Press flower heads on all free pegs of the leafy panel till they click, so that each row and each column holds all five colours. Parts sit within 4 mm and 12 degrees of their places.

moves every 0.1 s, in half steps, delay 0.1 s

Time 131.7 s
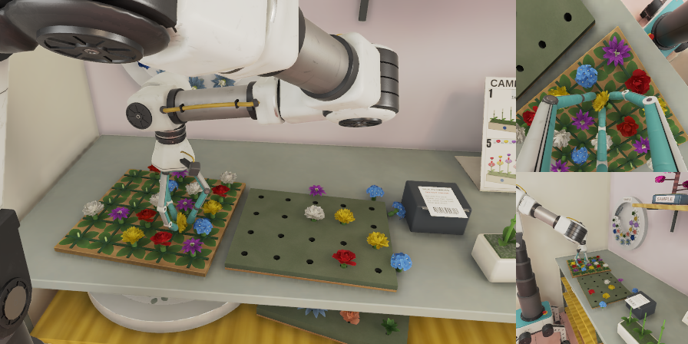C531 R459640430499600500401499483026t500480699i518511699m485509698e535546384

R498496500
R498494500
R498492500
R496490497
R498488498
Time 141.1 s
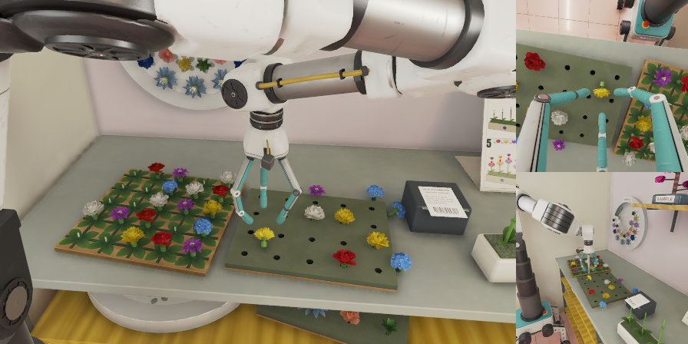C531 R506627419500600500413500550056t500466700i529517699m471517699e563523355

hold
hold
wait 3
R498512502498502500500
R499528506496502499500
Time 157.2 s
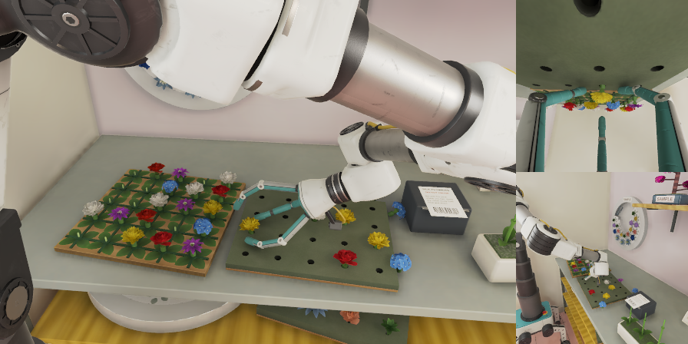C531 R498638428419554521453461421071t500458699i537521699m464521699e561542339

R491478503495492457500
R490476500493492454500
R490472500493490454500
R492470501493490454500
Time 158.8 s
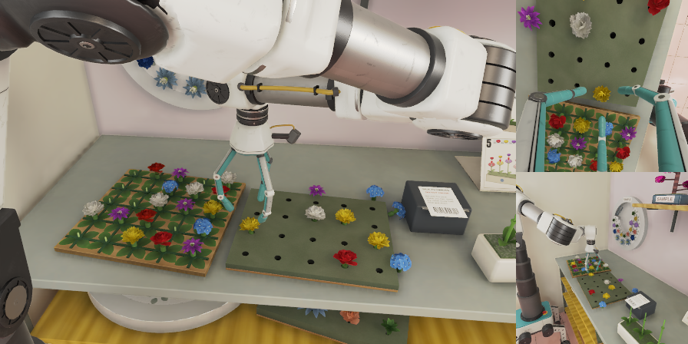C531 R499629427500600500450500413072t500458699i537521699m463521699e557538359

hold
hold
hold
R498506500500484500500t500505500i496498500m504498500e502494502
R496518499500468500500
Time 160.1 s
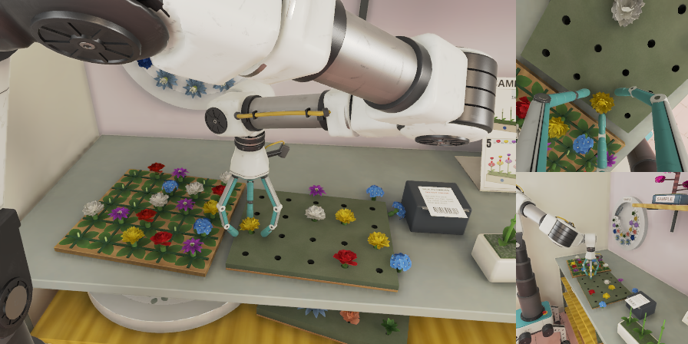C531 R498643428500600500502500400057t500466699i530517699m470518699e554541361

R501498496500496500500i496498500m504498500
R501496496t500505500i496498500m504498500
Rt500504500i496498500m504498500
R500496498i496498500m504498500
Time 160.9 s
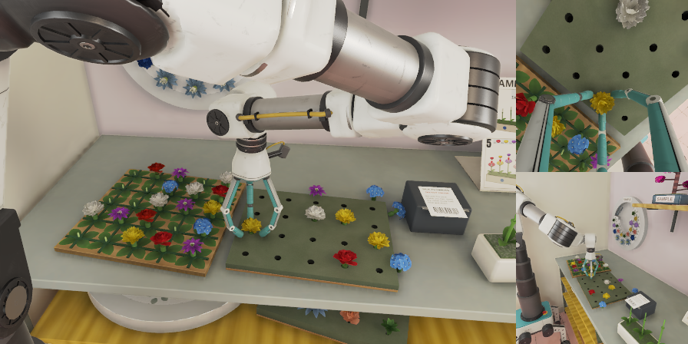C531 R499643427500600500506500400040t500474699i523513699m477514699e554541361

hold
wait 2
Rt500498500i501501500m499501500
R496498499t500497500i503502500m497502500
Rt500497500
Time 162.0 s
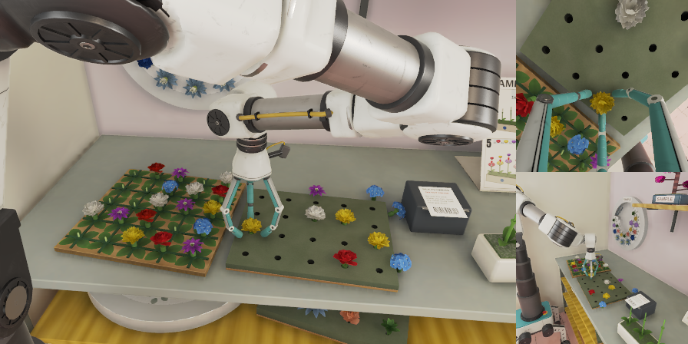C531 R499643427500600500506500400048t500469699i526515699m474515699e555541361

hold
Rt500497500i503501500m497501500
hold
Ri502501500m498501500
hold
R498494498
R498484498
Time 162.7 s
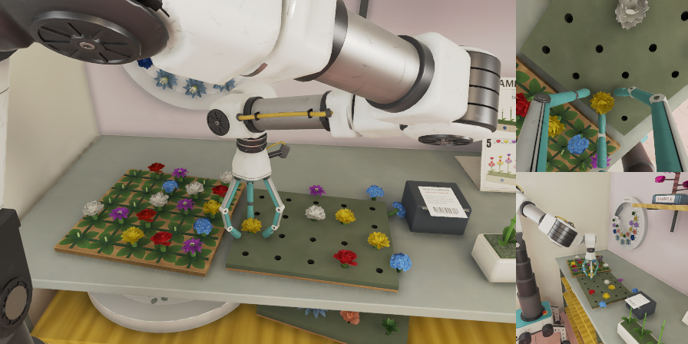C531 R499643427500600500506500400056t500466699i530517699m471517699e555541361

R498468498
R498448500
R498434500
R498436498
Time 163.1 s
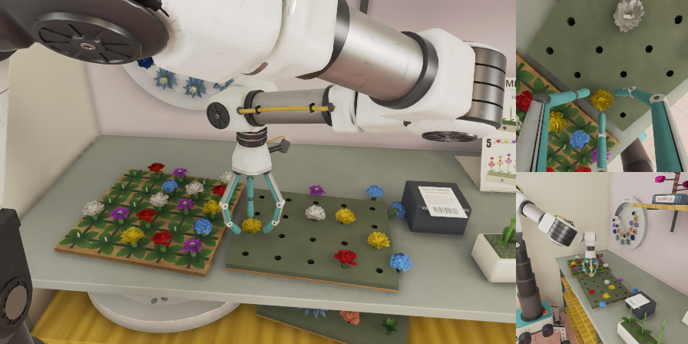C531 R499638427500600500506500400056t500466699i530517699m471517699e556539360

R498450498
R498470498
hold
hold
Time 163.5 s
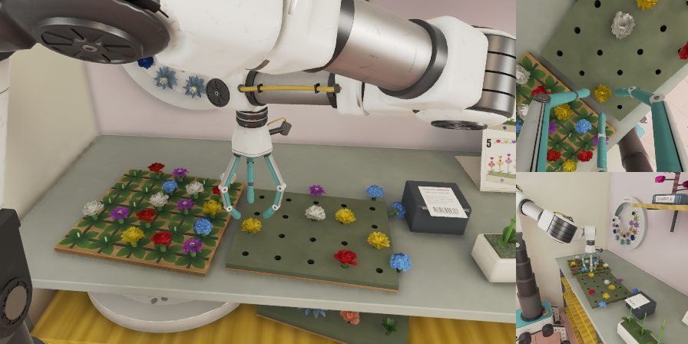C531 R499629427500600500506500400056t500466699i530517699m471517699e557535360

hold
hold
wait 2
R498504500500516500500
R498510498500532500500
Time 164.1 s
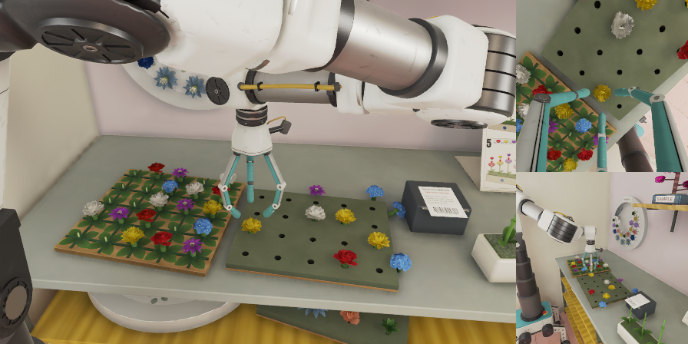C531 R499629427500600500503500400056t500466699i530517699m471517699e557535360

R496514497500542500500
R496516497500544498500
R498516500500544498500
R498522498500542500500
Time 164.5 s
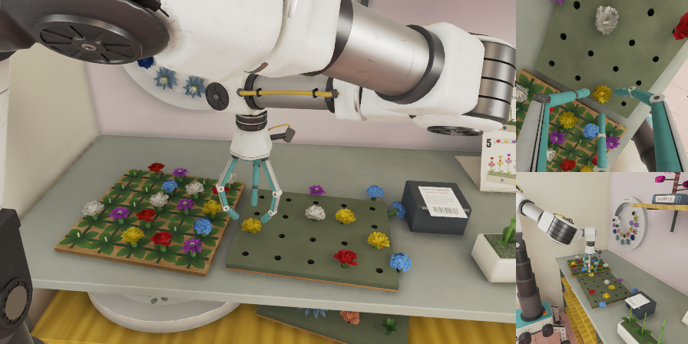C531 R499632427500600500480500402056t500466699i530517699m471517699e557537360

R498528498500530500500
R498534498
R496538497
R496538497t500503500i498499500m502499500e496510501
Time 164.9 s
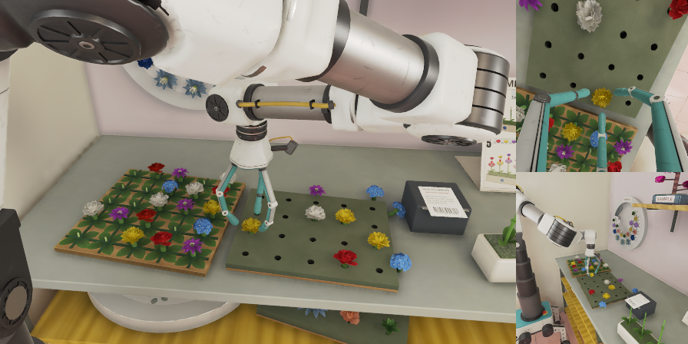C531 R499637427500600499464499407056t500466699i530517699m471517699e555540360

R498530498t500505500i496498500m504498500
R500520500t500501500i498499500m502499500
Rt500501500i498499500m502499500
R498502498t500501500
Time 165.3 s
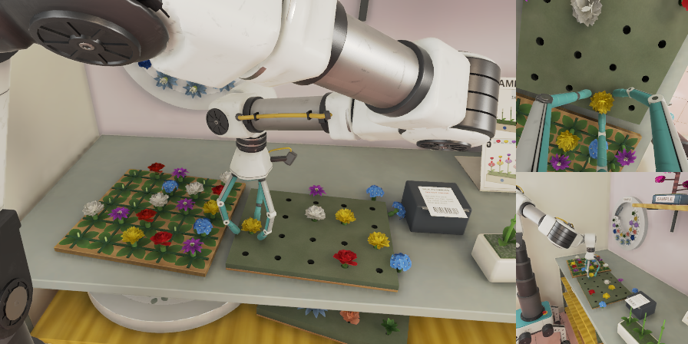C531 R499643427500600499464499407049t500468699i527515699m473515699e554542360

Ri498499500m502499500
Rt500502500
Ri498499500m502499500
Rt500501500
Rt500501500i498499500m502499500
Rt500501500
hold
Rt500501500i499499500m501499500
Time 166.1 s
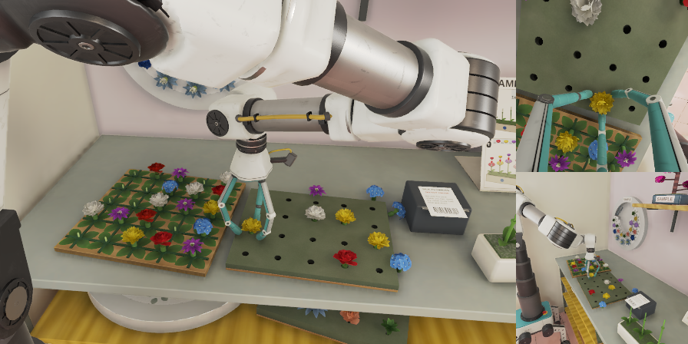C531 R499643427500600499464499407041t500472699i523513699m477513699e554542360

Rt500502500m501500500
Rt500501500i498499500m501499500
Rt500501500m502499500
Rt500501500i500501500m500500501
Ri501501500m499501500
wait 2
R498490498
R498480498
R498458500
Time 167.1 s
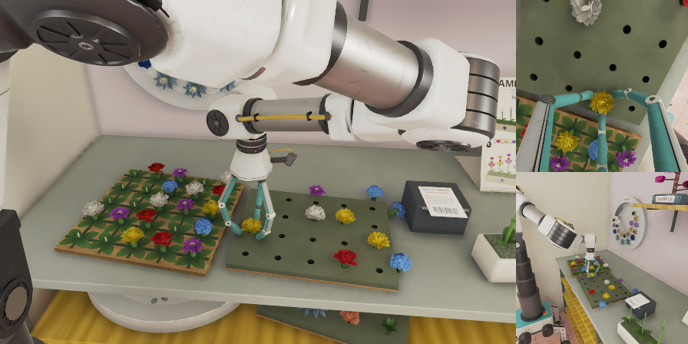C531 R499643427500600499464499407039t500474699i522513699m478513699e554542360

R496436499
R482410501500498500500
R462396500
R429406501500496500500
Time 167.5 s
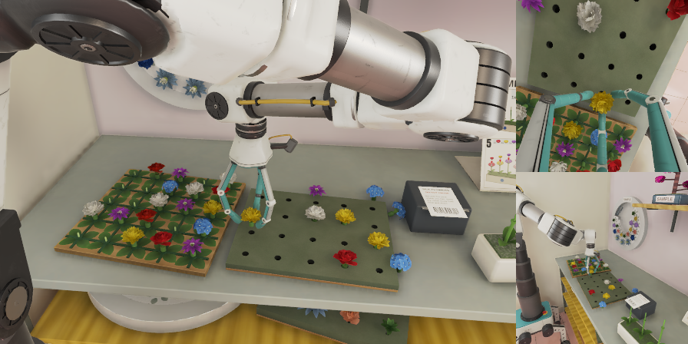C531 R498633427500600500465500406039t500474699i522513699m477513699e556538360

R401432500
R378462503
R370482503500498500500
R374494502500496500500
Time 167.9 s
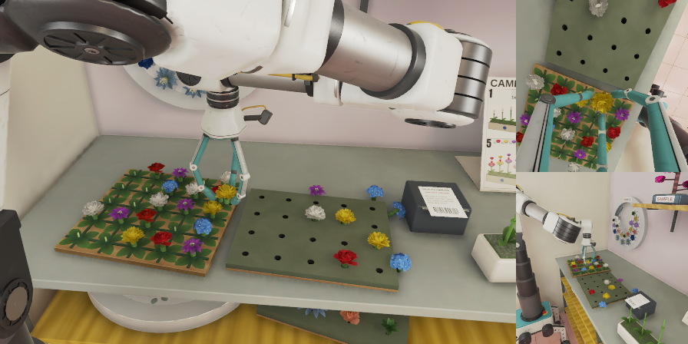C531 R480619428500600500466500406039t500474699i522513699m477513699e548540372

R384498502e435526563
R407498501500496500500
R431498501
R458498499
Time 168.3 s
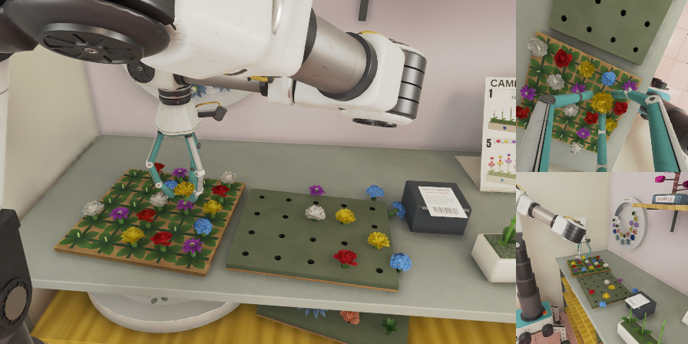C531 R462619428500600500468500405039t500474699i522513699m477513699e539544380

R476498498500498500500
R488498498
hold
hold
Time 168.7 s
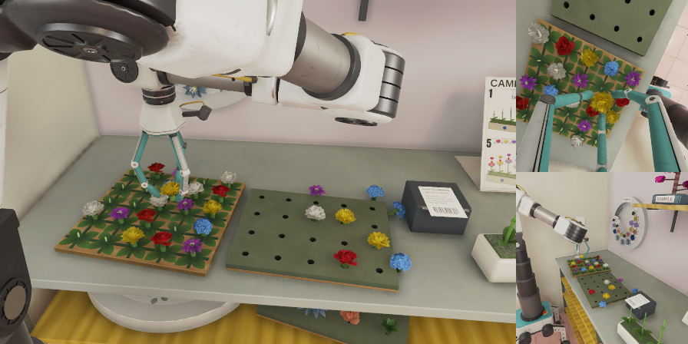C531 R457619428500600500469500405039t500474699i522513699m477513699e536545383

hold
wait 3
R498516498
R498536500
R496560499
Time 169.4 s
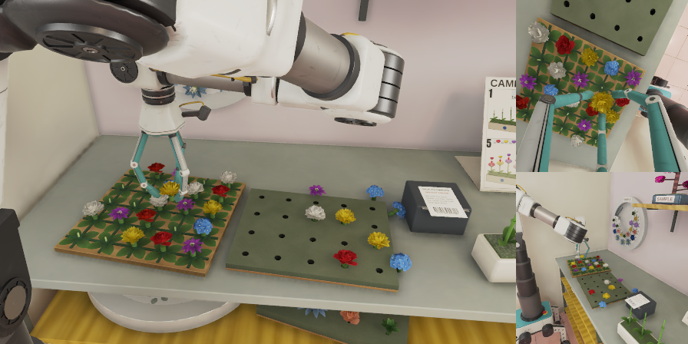C531 R456620428500600500470500405039t500474699i522513699m477513699e536545383

R498572500
R498574498
R498562498
R498544498
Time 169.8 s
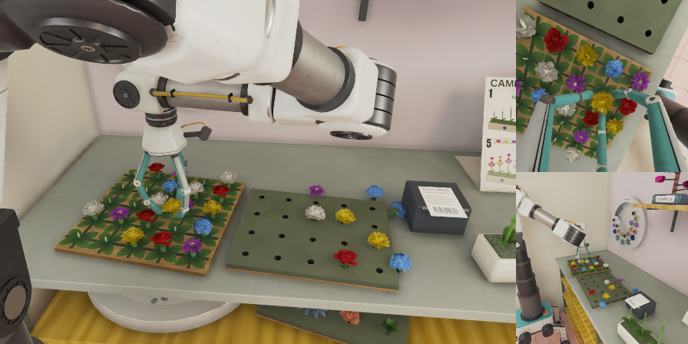C531 R456633429500600499470499405039t500474699i522513699m477513699e533551381

R496528499
hold
R498504498
hold
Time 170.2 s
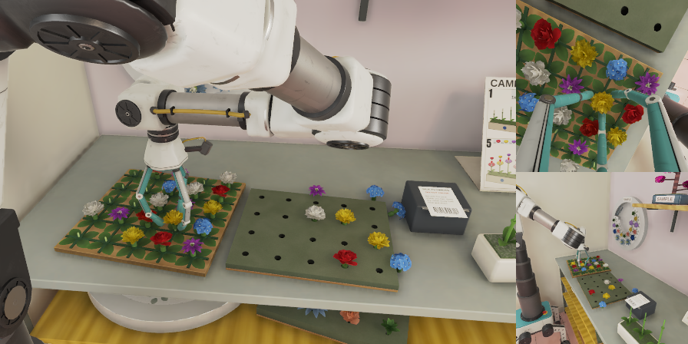C531 R456639429500600499470499405039t500474699i522513699m477513699e532553381

hold
hold
hold
hold
R498500498t500494500i505503500m495503500
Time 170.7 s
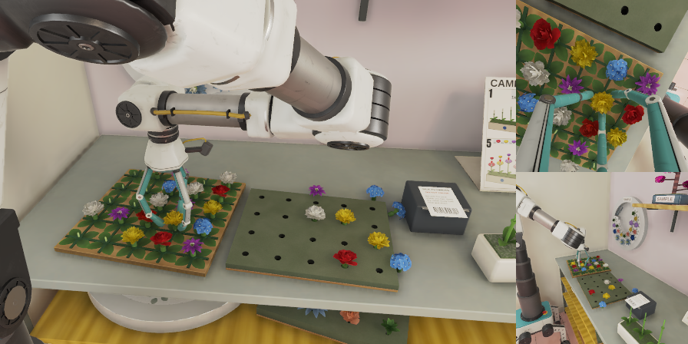C531 R456639429500600500470500405039t500474699i522513699m477513699e533553380

R498502498t500491500i507504500m493504500
hold
hold
hold
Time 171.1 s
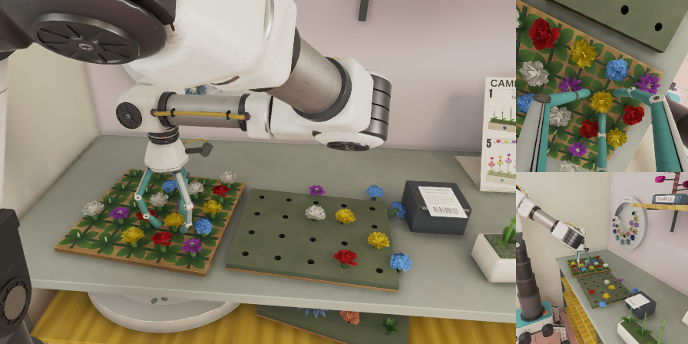C531 R456639428500600500470500405055t500466699i529517699m471517699e532553380

R498496500
R498494500
R498490500
R498484498
R498478498
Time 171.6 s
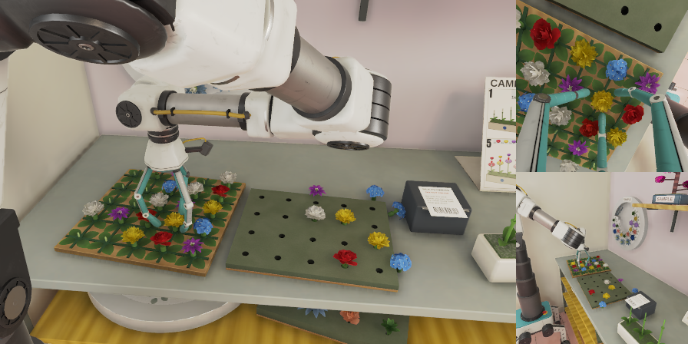C531 R456638429500600499470499405056t500466699i529517699m471517699e533553380

R498470498
R496468497t500502500i498499500m502499500
R496472497t500508500i493496500m507496500
R496482497t500512500i490494500m510494500
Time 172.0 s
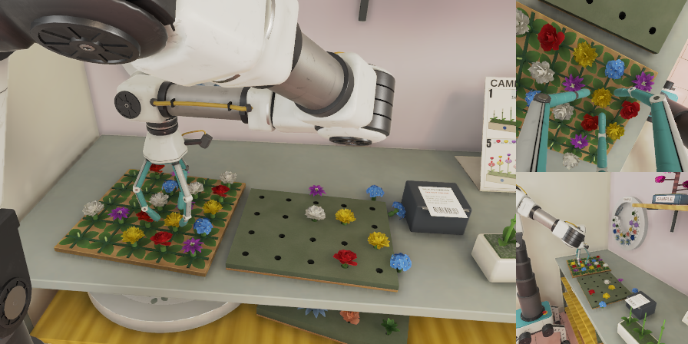C531 R456634428500600500470500405053t500467699i528517699m472517699e533551381

Rt500512500i490494500m510494500
R498494498t500512500i490494500m510494500
Rt500502500i499499500m501499500
Rt500509497i488493496m512493496
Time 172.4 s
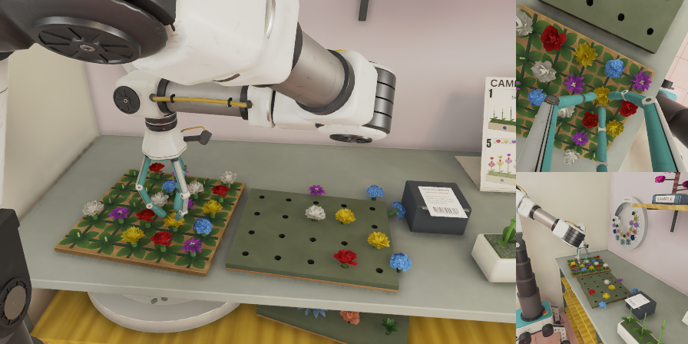C531 R456632428500600500470500405023t500483699i516509699m484509699e534551381

R498500500t500502500i498499500m502499500
R498502500t500503501i497499501m502499501
R498504498t500500502i501500502m499500502
R498506498t500510497i487492495m513492495
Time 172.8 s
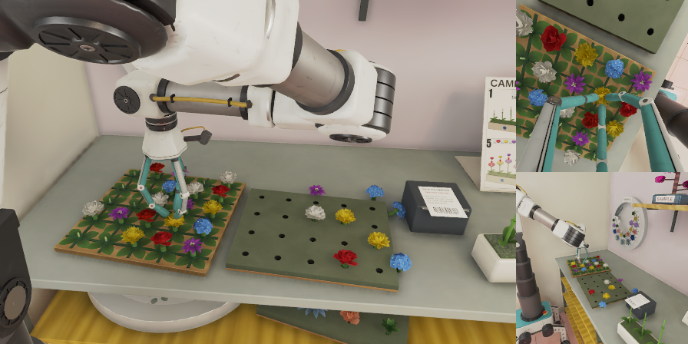C531 R456632428500600499470499405016t500486699i512507699m487507699e534551381

R498508498t500502500i499499500m501499500
R498512498m500500501
R500514498t500496502m496502503
R500516498t500496502m498502502
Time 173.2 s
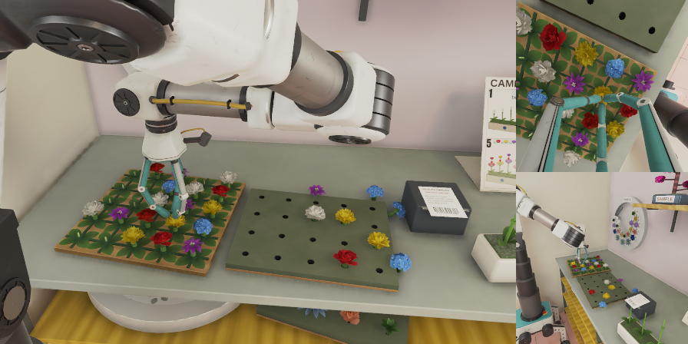C531 R456633429500600500470500405007t500491698i508505698m490506699e533551381

R501516496t500495502i503502502
R501516496t500494502i504502502
Rt500493502
Rt500492503i505502503
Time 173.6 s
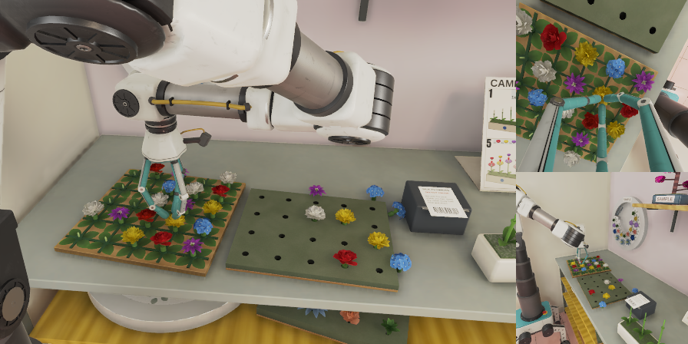C531 R456633429500600500470500405009t500491698i508505698m488507700e533551381

Rt500492503m501500499
R501514496t500489503i508504503m498501499
R503502496t500481503i515508503m493504499
R509486497t500474502i522512503m488507500
R530466501t500480499i527515501m486508500
R554452505t500492499i513508499m488507500
